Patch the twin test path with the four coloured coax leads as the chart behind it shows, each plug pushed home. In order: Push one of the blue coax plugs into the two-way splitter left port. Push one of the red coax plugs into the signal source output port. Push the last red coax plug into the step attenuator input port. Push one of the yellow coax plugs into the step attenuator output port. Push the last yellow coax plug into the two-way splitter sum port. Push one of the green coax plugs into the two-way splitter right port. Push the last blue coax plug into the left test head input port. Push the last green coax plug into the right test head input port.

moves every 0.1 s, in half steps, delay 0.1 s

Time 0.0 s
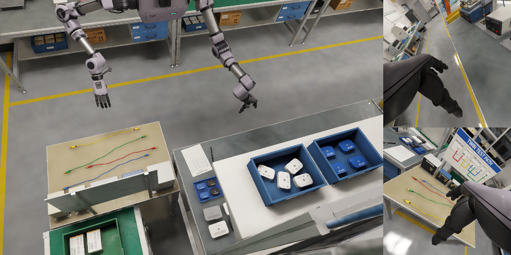C558 R391817486500600500532500405096t515488623i526605624m505606625r484606622l460602603e340728565 L616817481502600495412500452096t515512623i526395624m505394625r484394622l460398603e565759549

hold
Rm500498500
Rm500481499r501490501l500498501
Rm500456485r504458494l505476507
Rm500446462r505437467l511447495
Ri500499500m500461457r503451447l512441467
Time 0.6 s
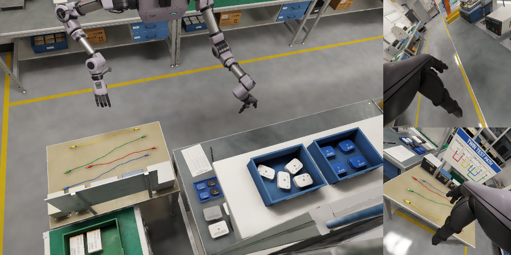C558 R391817486500600500532500405085t515488623i526605624m505570616r487574619l464585609e340728565 L616817481502600495412500452096t515512623i526395624m505394625r484394622l460398603e565759549

Rm500484471r501480456l507465454
Rr500498479l501492468
Ri500501500m500499494r500501493l499502486
Ri500499501m500500495l500501494
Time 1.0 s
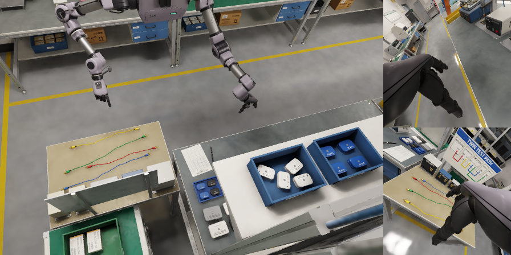C558 R391817486500600500532500405071t515488623i526604624m505543578r489540568l473537564e340728565 L616817481502600495412500452096t515512623i526395624m505394625r484394622l460398603e565759549

R497500492500504500500t500503501i499492501 L510494505502500494500
R492500479500510500500t500507501i499488501 L527484514507498485500
R486500455500520496500t500510501i499488500 L540478519509498481500
R480498431500530494500t500510500i499490495 L544474521510498479500
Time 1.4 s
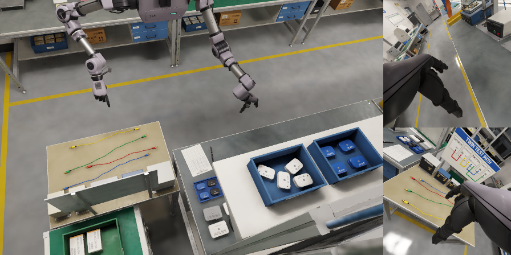C558 R390817483500600500527500404061t515493624i525594626m505543574r489540566l473538560e341732565 L620815483509600498413507452096t515512623i526395624m505394625r484394622l460398603e565759550

R487498413505536488500t500510498i499490491 L544476523510496479500
R504498401510540479500t500510493i499491487 L544476521510496479500
R532494403516536473500t500510489i499491489 L544476521510496477500
R557490415518526468500t500510487i499491494 L542476521510498477500
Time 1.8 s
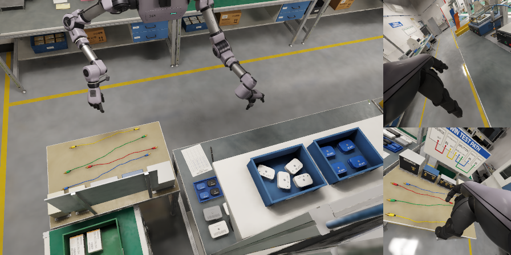C558 R389817464513599504501504400039t515508620i524579614m505543574r489540566l473538560e351749558 L630810488523597506416523451096t515512623i526395624m505394625r484394622l460398603e566758550

R574482428517514466500t500510491i499491498 L546468524512498475500
R583474437515504465500t500510495i499493499 L555452530516496469500
R586466447513498467500t500510498i499494499 L561436533517494463500
R585462455510494469500t500505500i499495500 L563430537519494460500
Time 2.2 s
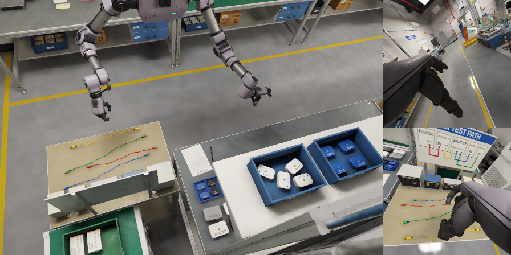C558 R406812450538592514496517402021t515520609i523569610m505543574r489540566l473538560e365762545 L641801494542589516424544452096t515512623i526395624m505394625r484394622l460398603e567757550

R579460463508490473500t500502500 L561424537521494458500
R568462472506490477500t500501500 L555418536521494456500
R554466478505490482500t500502500 L547414534521494456500
R543472484503492486500t500503500 L541412535521492456500
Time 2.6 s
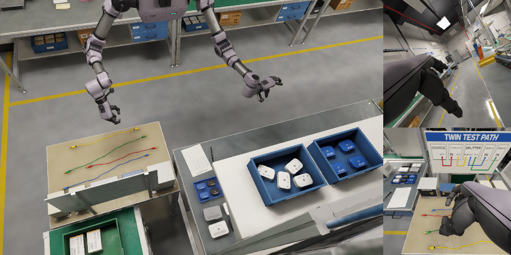C558 R422804443553582522506522403014t515525609i522565610m505543574r489540566l473538560e374766535 L655784502566570529444571458096t515512623i526395624m505394625r484394622l460398603e569757551

R527482490501494492500t500501499i500498499 L535408531521492458500
Rt501504499i500495498m500500498r500500498l500500498 L528404528523492458500
R502500500500500498500t500499500i500500499m500500501r500500501l500499500 L522402524523492456500
Rt500501501i500502501m500500501r500500501 L516398523523492456500
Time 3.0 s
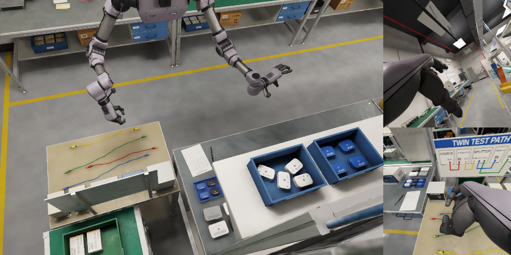C558 R427801442556579525511523403009t516528608i522561608m505543573r489540565l473538559e376767533 L662763509581542542470590468096t515512623i526395624m505394625r484394622l460398603e571756551

Rr500500501l500500501 L508398519523492456500
Rt500501500 L499396518523492456500
R498500500 L489398513525492456500
L483396509524490454500
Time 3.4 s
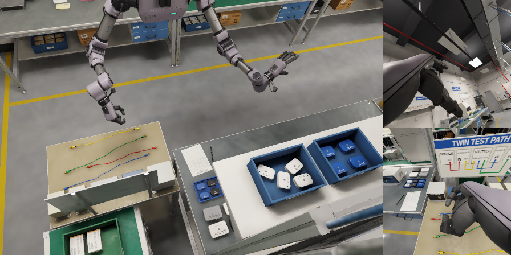C558 R427801442556579525510523403011t516528609i522564610m505543574r489540566l473537560e376766533 L664740513586508550501598482096t515512623i526395624m505394625r484394622l460398603e572755552

L474400504524490454500
L468402501524490454500
L462404497524490452500
L453406494526488452500
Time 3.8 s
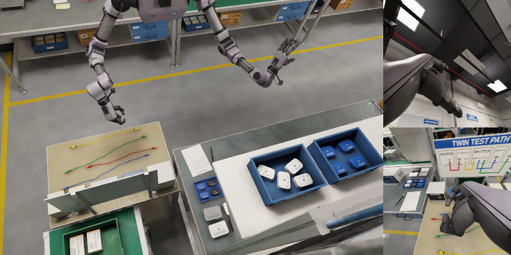C558 R427801442556579525510523403011t516528608i522564610m505543574r489540566l473537560e376766533 L657717514579471555534594501096t515512623i526395624m505394625r484394622l460398603e574753552

L447412488526488452500
L438420483526488452500
L434426477526488452500
L430432476528488452500
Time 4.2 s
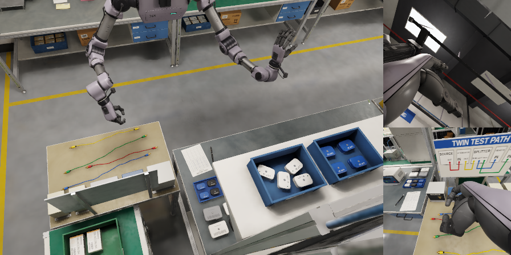C558 R427801442556579525510523403011t516528608i522564610m505543574r489540566l473537560e376766533 L645698511558437552563575521096t515512623i526395624m505394625r484394622l460398603e576752552

L446452480521490462500
L473478490
hold
hold
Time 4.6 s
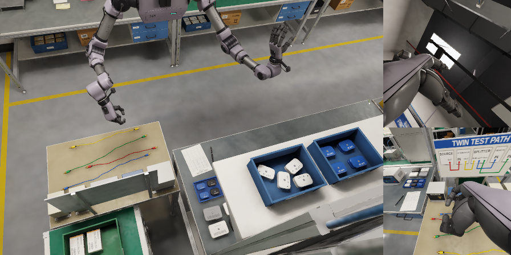C558 R427801442556579525510523403011t516528608i522564610m505543574r489540566l473537560e376766533 L635689507541421546575558532096t515512623i526394624m505394625r484394622l460398603e577751553

L496498498504500496500
L464484483512494479500
L433472465523488460500
L416470457528486452500
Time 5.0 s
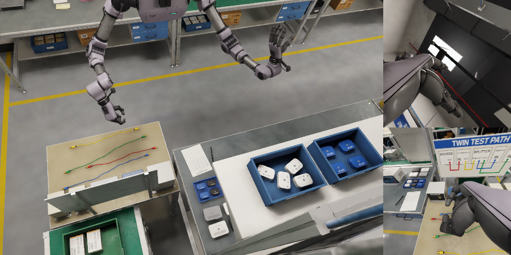C558 R427801442556579525510523403011t516528608i522564610m505543574r489540566l473537560e376766533 L630686505531415543579548538096t515512623i526394624m505394625r484394622l460398603e578751553

L412474453530486447500
L409488447532484445500
L415502445532482445500
L419518442532482445500
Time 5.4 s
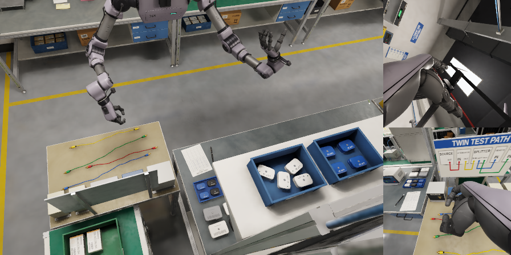C558 R427801442556579525510523403011t516528608i522564610m505543574r489540566l473537560e376766533 L610682493493403524585507553096t515512623i526394624m505394625r484394622l460398603e580749554

L425530440532482443500
L429542440534482443500
L435550441534482443500
L447566442536480443500
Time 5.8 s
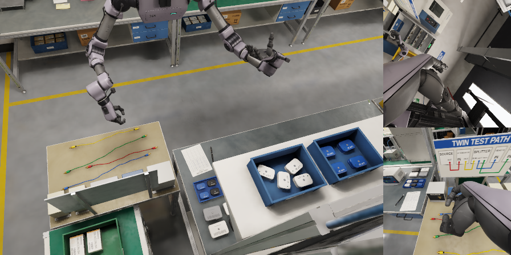C558 R427801442556579525510523403011t516528608i522564610m505543574r489540566l473537560e376766533 L593689480455411499572463559096t515512623i526394624m505394625r484394622l460398603e583748555

L459576443536480443500
L474586448534480443500
L486588453534480445500
L497594458534478445500
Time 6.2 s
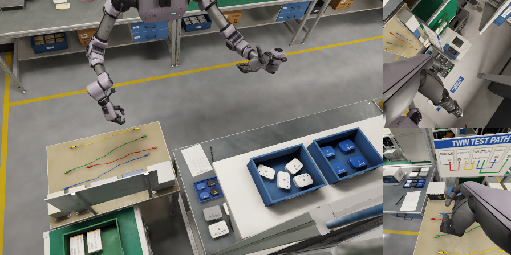C558 R427801442556579525510523403011t516528608i522564610m505543574r489540566l473537560e376766533 L584707468426439473541426554096t515512623i526394624m505394625r484394622l460398603e585746556

L505594463532480447500
L520594472532480447500
L534592479532480449500
L547590488532480449500
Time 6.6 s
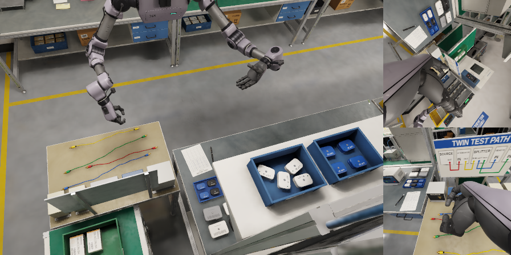C558 R427801442556579525510523403011t516528608i522564610m505543574r489540566l473537560e376766533 L586728460416479451502407538096t515512623i526394624m505394625r484394622l460398603e587744558

L552588492532480451500
L560582499530480451500
L567580505530480451500
L575572512528480454500
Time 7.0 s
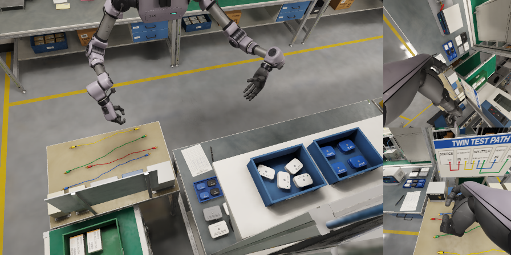C558 R427801442556579525510523403011t516528608i522564610m505543574r489540566l473537560e376766533 L598748458423520439465408515096t515512623i526394624m505394625r484394622l460398603e589742559

L580562520529480456500
L582556525529480456500
L582550527527480458500
L568536525521484466500
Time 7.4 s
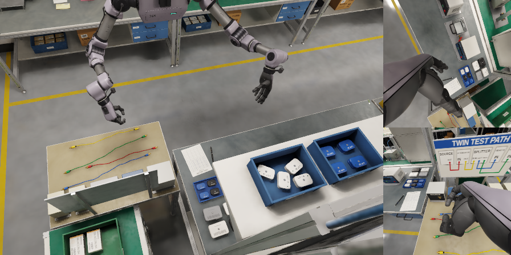C558 R427801442556579525510523403011t516528608i522564610m505543574r489540566l473537560e376766533 L616763463444554437437423490096t515512623i526394624m505394625r484394622l460398603e591741560

L558524523518488472500
L550514522516490477500
L544512523514490479500
L544510523512490479500
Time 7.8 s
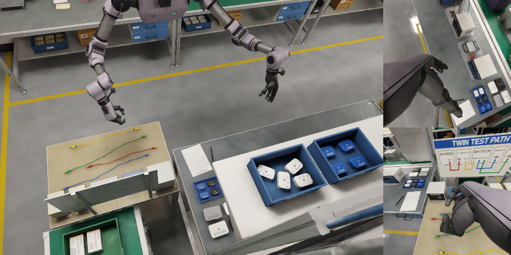C558 R427801442556579525510523403011t516528608i522564610m505543574r489540566l473537560e376766533 L629768468461571441425439476096t515512623i526394624m505394625r484394622l460398603e592740560

L546512524512490479500
L546510524512490481500
L542510521512490481500
L527506512509494487500
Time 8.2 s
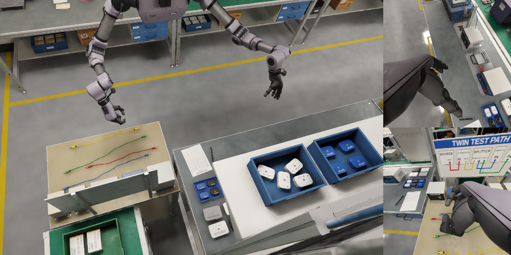C558 R427801442556579525510523403011t516528608i522564610m505543574r489540566l473537560e376766533 L639771473476581446419453465096t515512623i526394624m505394625r484394622l460398603e592740561

hold
L500502500
hold
hold
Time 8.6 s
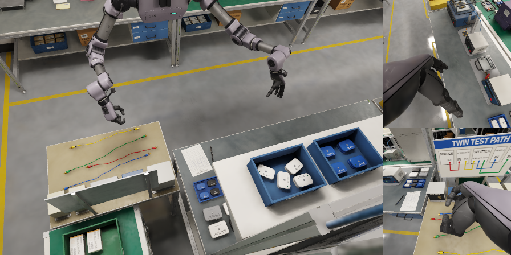C558 R427801442556579525510523403011t516528608i522564610m505543574r489540566l473537560e376766533 L642772474480583448418457463096t515512623i526394624m505394625r484394622l460398603e592740560

hold
B504498502
B516494507
L500498498 B531489514
B542485519
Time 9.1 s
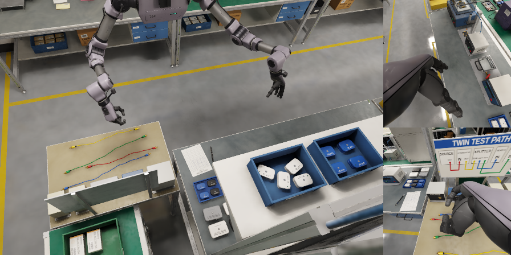C558 R429801437556579525512523403011t516528608i522564610m505543574r489540566l473537560e377766525 L643772473481583448418457461096t515512623i526394624m505394625r484394622l460398603e592740556

B544484521
B538486518
B523491511
hold
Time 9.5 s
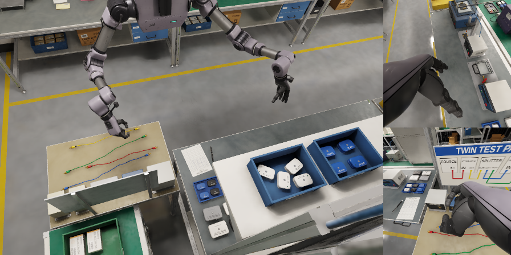C558 R437800416555579528517523404011t516528608i522564610m505543574r489540566l473537560e380766503 L649771463484583447420457457096t515512623i526394624m505394625r484394622l460398603e593740546

hold
hold
hold
hold
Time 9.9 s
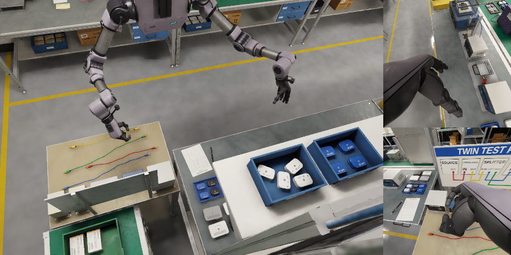C558 R437801416555579529517523404011t516528608i522564610m505543574r489540566l473537560e380766504 L649772464484583447421457457096t515512623i526394624m505394625r484394622l460398603e593740546

hold
hold
R500504500 L500504500
R500512500e500512500 L500512500e500512500
R500522500e500524500 L500522500e500524500
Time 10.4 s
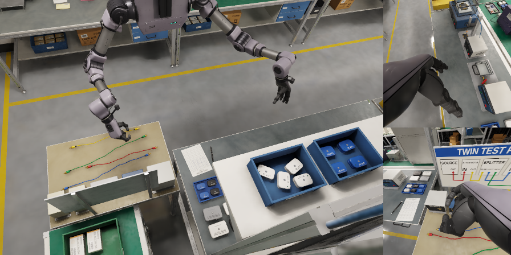C558 R437801416555579529517523404011t516528608i522564610m505543574r489540566l473537560e380767504 L649772464484583447421457457096t515512623i526394624m505394625r484394622l460398603e593740546

R500532500e498534500 L500532500e500534500
R500538500e500540500 L500538500e500540500
R500548500e502544500 L500548500e500544500
R500554500e504546502 L500554500e498546500
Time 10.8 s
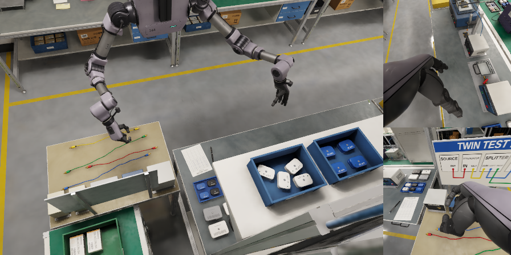C558 R437809416555579529517523404011t516528608i522564610m505543574r489540566l473537560e380775504 L649780464484583447421457457096t515512623i526394624m505394625r484394622l460398603e593748546

R500552500e504546502 L500554500e498546500
R500544500e502544502 L500546500e500544500
R500540500e500542500 L500540500e500542500
R500544500e500544500 L500542500e500544500
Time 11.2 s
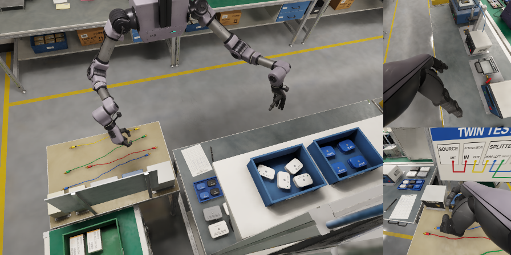C558 R437819416555579529517523404011t516528608i522564610m505543574r489540566l473537560e381785504 L649790464484583447421457457096t515512623i526394624m505394625r484394622l460398603e593758546

R500542502e500544500 L500540502e500542500
R500540500e500542500 L500540500e500542500
R500540500e500542500 L500540500e500542500
R500544500e500544500 L500544500e500544500
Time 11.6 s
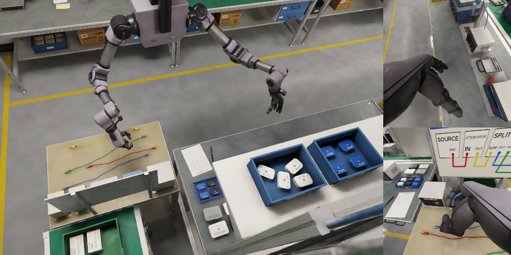C558 R437828416555579529517523404011t516528608i522564610m505543574r489540566l473537560e381794504 L649799464484583447421457457096t515512623i526394624m505394625r484394622l460398603e593767546

R500546500e502544500 L500544500e500544500
R500542500e500542500 L500542500e500542500
R500538500e500540500 L500540500e500542500
R500540500e500542500 L500542500e500542500
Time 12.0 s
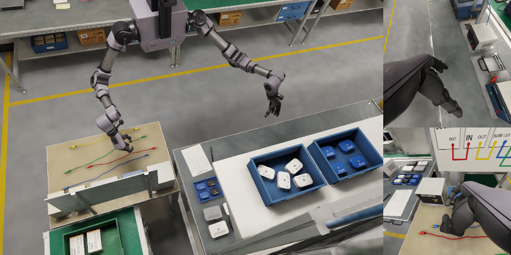C558 R437837416555579529517523404011t516528608i522564610m505543574r489540566l473537560e381803504 L649808464484583447421457457096t515512623i526394624m505394625r484394622l460398603e593776546

R500544500e502544500 L500544500e500542500
R500542500e500542500 L500540500e500542500
R500538500e500540500 L500538500e500540500
R500540500e500542500 L500540500e500540500
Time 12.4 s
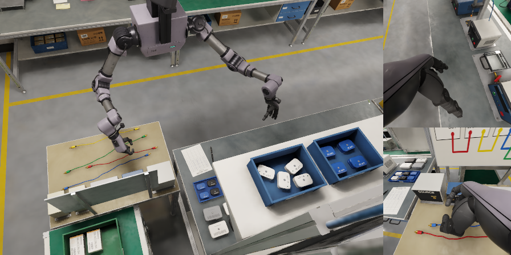C558 R437846416555579529517523404011t516528608i522564610m505543574r489540566l473537560e381812504 L649817464484583447421457457096t515512623i526394624m505394625r484394622l460398603e593785546

R500542500e500542500 L500542500e500542500
R500542500e500542500 L500542500e500542500
R500542500e500542500 L500542500e500542500
R500542500e500542500 L500542500e500542500
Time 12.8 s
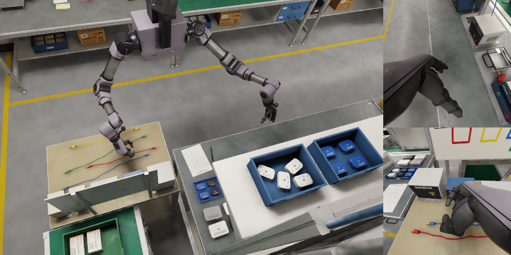C558 R437855416555579529517523404011t516528608i522564610m505543574r489540566l473537560e381821504 L649826464484583447421457457096t515512623i526394624m505394625r484394622l460398603e593794546

R500542500e500542500 L500542500e500542500
R500534500e498538498 L500534500e500538500
R500526500e494536496 L500526500e502536498
R500518500e496524498 L500518500e502524500
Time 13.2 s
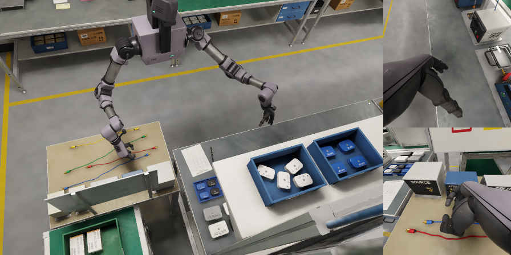C558 R437863416555579529517523404011t516528608i522564610m505543574r489540566l473537560e380829504 L649834464484583447421457457096t515512623i526394624m505394625r484394622l460398603e593802546

Re498510500 Le500510500
hold
hold
hold
R502508502496500506500
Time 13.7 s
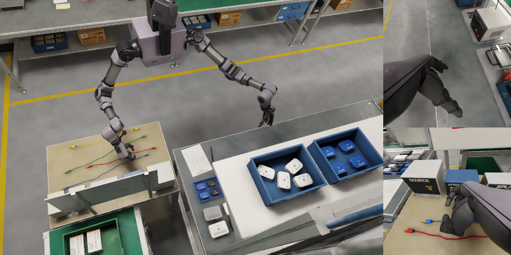C558 R437865416555579529517523404011t516528608i522564610m505543574r489540566l473537560e380830504 L649835464484583447421457457096t515512623i526394624m505394625r484394622l460398603e593803546

R506518502493500513500
R512536505490500521500
R519554509486500527500
R527568514488500525500
